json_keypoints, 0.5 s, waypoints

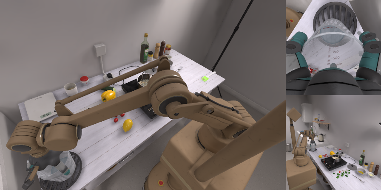R 397 625 142, 2 2 -100, 95 32 2, 125, tips 0 -73 119, 63 36 120, -63 37 120. Camera 56 505 755, 49 -49 -72, -63 -77 9
{"arm": {"points": [394.7, 623.3, 261.7, 328.3, 601.7, 140.2, 465.3, 648.6, 143.3], "thumb": [0.0, -72.7, 119.3], "index": [63.0, 36.4, 119.7], "middle": [-63.3, 36.5, 119.7]}}

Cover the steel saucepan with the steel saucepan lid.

{"arm": {"points": [395.9, 617.9, 302.6, 326.2, 595.3, 181.0, 469.6, 644.3, 184.2], "thumb": [0.0, -75.4, 119.3], "index": [65.7, 38.1, 119.0], "middle": [-65.3, 37.4, 120.0]}}
